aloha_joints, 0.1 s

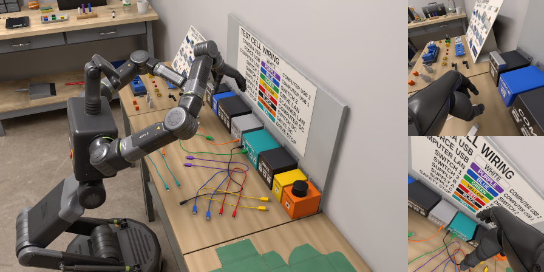R joints 130 21 -77 66 -100 97 -137, 593 -119 374, 0 0 -100, 100 0 0, 96, tips 15 -12 123, 21 106 124, 4 106 125, -13 107 122, -28 104 102. L joints 116 30 -108 93 66 -104 161, 607 239 107, 46 3 -88, 7 -100 0, 12, tips 15 -28 125, 15 -66 126, 7 -44 74, -10 -41 66, -22 -39 60. Torso joints 187. Base. Camera -3 -1412 1183, 29 75 -59, 93 -36 0
[2.032, 0.530, -1.892, 1.618, 1.150, -1.812, 2.804, 0.12, 0.015, -0.028, 0.125, 0.015, -0.066, 0.126, 0.007, -0.044, 0.074, -0.010, -0.041, 0.066, -0.022, -0.039, 0.060, 2.269, 0.374, -1.350, 1.146, -1.737, 1.696, -2.391, 1.00, 0.015, -0.012, 0.123, 0.021, 0.106, 0.124, 0.004, 0.106, 0.125, -0.013, 0.107, 0.122, -0.028, 0.104, 0.102, 0.187, 0.000, 0.000, 0.000]

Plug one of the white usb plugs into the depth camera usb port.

[2.032, 0.529, -1.891, 1.617, 1.151, -1.812, 2.805, 0.15, 0.015, -0.025, 0.125, 0.015, -0.069, 0.126, 0.007, -0.044, 0.074, -0.010, -0.041, 0.065, -0.021, -0.039, 0.059, 2.268, 0.375, -1.350, 1.147, -1.737, 1.696, -2.391, 1.00, 0.015, -0.012, 0.123, 0.021, 0.106, 0.124, 0.004, 0.106, 0.125, -0.013, 0.107, 0.122, -0.028, 0.104, 0.102, 0.187, 0.000, 0.000, 0.000]
